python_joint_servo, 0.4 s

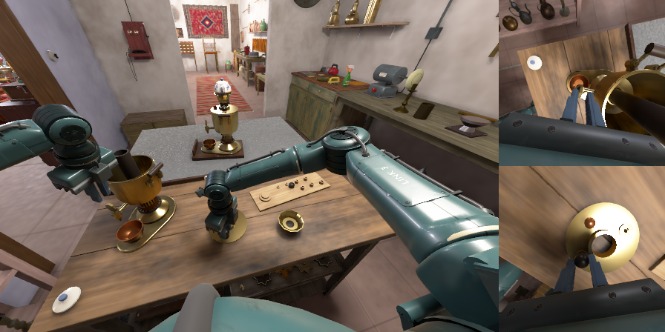R joints 86 14 -110 93 86 -70 -155, 423 -15 46, 0 0 -100, 82 -58 0, 26. L joints 90 50 -83 98 77 -101 -70, 501 292 219, 11 22 -97, 90 -43 0, 15. Torso joints 401. Base. Head -14 38. Camera 113 -21 552, 76 -19 -62, -24 -97 0
right.servo_j([1.509, 0.249, -1.916, 1.615, 1.493, -1.215, -2.709])
right.gripper.move(0.026)
left.servo_j([1.566, 0.875, -1.457, 1.714, 1.344, -1.769, -1.217])
left.gripper.move(0.015)
torso.move(0.401)
base.move(0.000, 0.000, 0.000)
head.move(-0.240, 0.664)

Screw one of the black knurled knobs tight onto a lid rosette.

right.servo_j([1.505, 0.249, -1.916, 1.613, 1.490, -1.214, -2.599])
right.gripper.move(0.000)
left.servo_j([1.564, 0.875, -1.457, 1.715, 1.342, -1.767, -1.216])
torso.move(0.402)
